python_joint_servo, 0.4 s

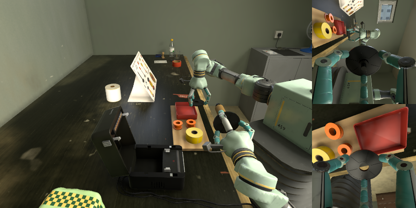R joints 88 84 -58 127 -129 145 -35, 307 -408 956, 2 3 -100, -92 -40 -3, 80, tips 0 -48 146, 42 24 146, -42 25 146. L joints 61 26 -38 100 -67 78 -40, 421 -25 1081, -37 -93 2, 47 -17 86, 80, tips 0 47 146, 42 -24 146, -42 -25 146. Torso joints 236. Base. Camera 824 402 1456, -28 -83 -48, -94 33 -1
right.servo_j([1.534, 1.462, -1.017, 2.210, -2.248, 2.532, -0.605])
right.gripper.move(0.080)
right.move_thumb(0.000, -0.048, 0.146)
right.move_index(0.042, 0.024, 0.146)
right.move_middle(-0.042, 0.025, 0.146)
left.servo_j([1.061, 0.448, -0.668, 1.738, -1.171, 1.357, -0.693])
left.gripper.move(0.080)
left.move_thumb(0.000, 0.047, 0.146)
left.move_index(0.042, -0.024, 0.146)
left.move_middle(-0.042, -0.025, 0.146)
torso.move(0.236)
base.move(0.000, 0.000, 0.000)

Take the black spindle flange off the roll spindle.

right.servo_j([1.539, 1.462, -1.043, 2.216, -2.301, 2.567, -0.629])
right.gripper.move(0.065)
right.move_thumb(0.000, -0.017, 0.139)
right.move_index(0.003, 0.003, 0.131)
right.move_middle(-0.003, 0.003, 0.132)
left.servo_j([1.072, 0.452, -0.674, 1.737, -1.178, 1.362, -0.688])
left.gripper.move(0.065)
left.move_thumb(0.000, 0.018, 0.139)
left.move_index(0.003, -0.004, 0.131)
left.move_middle(-0.002, -0.004, 0.131)
